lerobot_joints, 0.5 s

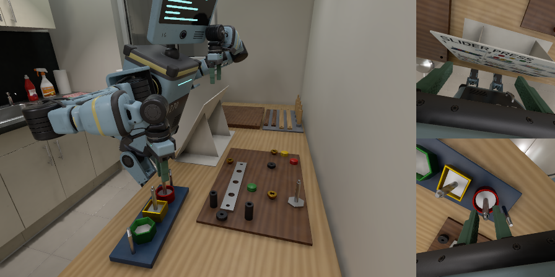R joints 123 109 -95 129 -90 95 -28, 273 -500 111, 0 0 -100, -75 66 0, 25. L joints 134 25 -67 123 123 -105 106, 289 76 312, 0 0 -100, 0 -100 0, 110. Torso joints 433. Base. Camera 583 -1018 478, -28 88 -39, 96 29 -3
{"right_j1.pos": 123.4, "right_j2.pos": 109.3, "right_j3.pos": -95.1, "right_j4.pos": 129.1, "right_j5.pos": -90.0, "right_j6.pos": 95.3, "right_j7.pos": -28.5, "right_grip.pos": 23, "left_j1.pos": 133.9, "left_j2.pos": 24.5, "left_j3.pos": -67.1, "left_j4.pos": 122.5, "left_j5.pos": 123.3, "left_j6.pos": -104.5, "left_j7.pos": 106.2, "left_grip.pos": 100, "t1.pos": 433.4, "forward.pos": 0.0, "left.pos": 0.0, "turn_left.pos": 0.0}

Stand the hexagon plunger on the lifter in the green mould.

{"right_j1.pos": 124.0, "right_j2.pos": 93.0, "right_j3.pos": -89.7, "right_j4.pos": 117.8, "right_j5.pos": -85.2, "right_j6.pos": 98.2, "right_j7.pos": -20.9, "right_grip.pos": 26, "left_j1.pos": 134.1, "left_j2.pos": 24.5, "left_j3.pos": -67.0, "left_j4.pos": 122.6, "left_j5.pos": 123.4, "left_j6.pos": -104.5, "left_j7.pos": 106.3, "left_grip.pos": 100, "t1.pos": 432.9, "forward.pos": 0.0, "left.pos": 0.0, "turn_left.pos": 0.0}
